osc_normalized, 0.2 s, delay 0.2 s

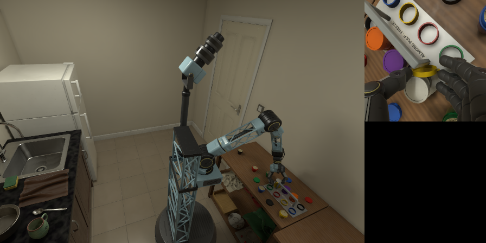R 736 -115 62, 4 -42 -91, -74 60 -31, 49, tips 0 -38 176, 30 35 178, 0 35 178, -30 35 178. Base. Camera -406 -870 1261, 25 81 -53, 96 -25 7

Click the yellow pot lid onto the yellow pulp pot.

[-0.008, 0.006, 0.000, 0.000, 0.000, 0.000, 0.30, 0.000, -0.009, 0.000, 0.000, 0.009, -0.001, 0.000, 0.010, 0.000, 0.000, 0.007, 0.000, 0.000, 0.000, 0.000]
